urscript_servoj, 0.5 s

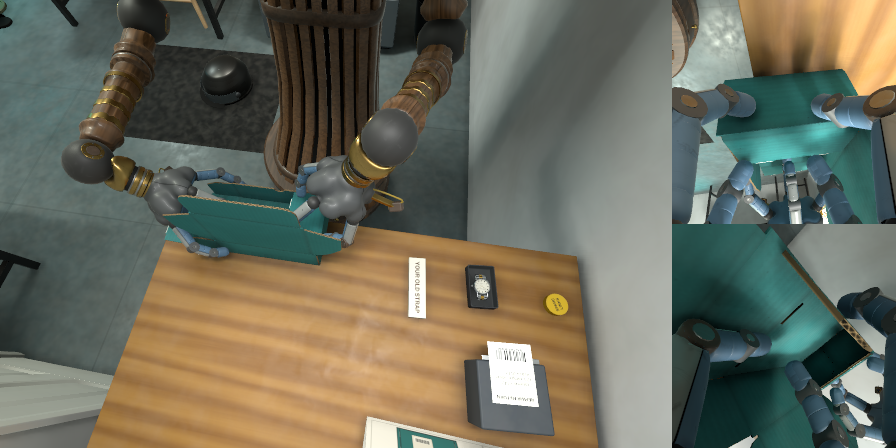R joints 54 21 -65 89 66 -87 -76, 622 -82 837, -1 75 -66, 0 66 75, 26, tips 0 -31 175, 81 0 180, 0 15 179, -79 1 178. L joints 55 16 -64 109 40 -100 -115, 606 119 881, 12 -45 -89, 74 63 -22, 92, tips 0 50 179, 51 0 179, 2 -62 178, -50 0 179. Torso joints 442. Base. Camera 881 234 1531, -38 -10 -92, -17 98 -4
servoj([0.9497, 0.3681, -1.1338, 1.5553, 1.1593, -1.5184, -1.3343]) # right
rq_move(221) # right
set_thumb([0.000, -0.031, 0.175]) # right
set_index([0.081, 0.000, 0.180]) # right
set_middle([0.000, 0.015, 0.179]) # right
set_ring([-0.079, 0.001, 0.178]) # right
servoj([0.9589, 0.2786, -1.1167, 1.8986, 0.6939, -1.7398, -2.0010]) # left
rq_move(135) # left
set_thumb([0.000, 0.050, 0.179]) # left
set_index([0.051, 0.000, 0.179]) # left
set_middle([0.002, -0.062, 0.178]) # left
set_ring([-0.050, 0.000, 0.179]) # left
set_torso([0.442])
set_base([0.000, 0.000, 0.0000])

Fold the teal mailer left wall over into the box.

servoj([0.9481, 0.3623, -1.1317, 1.5364, 1.1658, -1.5079, -1.3509]) # right
rq_move(187) # right
set_thumb([0.000, -0.057, 0.183]) # right
set_index([0.075, 0.001, 0.181]) # right
set_ring([-0.073, 0.002, 0.178]) # right
servoj([0.8206, 0.3544, -1.2105, 1.9040, 0.4259, -1.8100, -1.8155]) # left
rq_move(180) # left
set_thumb([0.000, 0.035, 0.175]) # left
set_index([0.032, 0.000, 0.173]) # left
set_middle([0.000, -0.042, 0.175]) # left
set_ring([-0.030, 0.000, 0.173]) # left
set_torso([0.441])
set_base([0.000, 0.000, 0.0002])
